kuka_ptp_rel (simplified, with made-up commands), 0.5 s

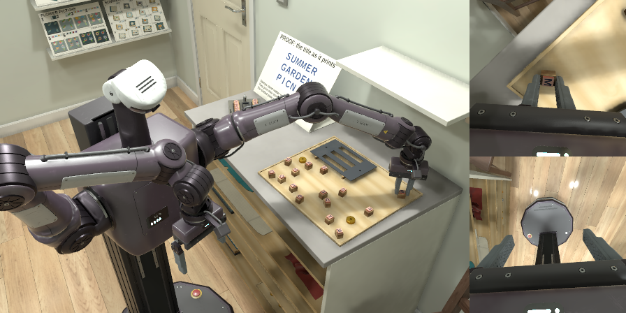R joints 160 21 -113 126 -51 55 -159, 306 -30 229, 0 0 -100, 0 -100 0, 110. L joints -58 136 -21 51 -5 61 -113, 475 687 32, 0 1 -100, -86 -50 0, 23. Torso joints 624. Base. Camera 827 -408 1004, -57 55 -62, 72 70 -4

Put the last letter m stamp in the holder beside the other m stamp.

L: PTP_REL {A1 4.69, A2 1.27, A3 -2.92, A4 2.26, A5 -0.95, A6 1.34, A7 0.13}
L: GRIP(15.1)
